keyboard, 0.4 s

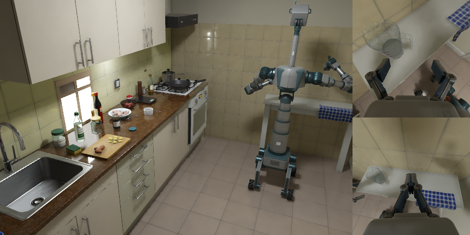R 1572 698 2898, 20 53 83, 97 1 -24, 0. L 1241 959 3030, 67 66 34, 40 7 -91, 96. Base. Camera 1892, 0 40 92, 100 0 0

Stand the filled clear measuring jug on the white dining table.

esc
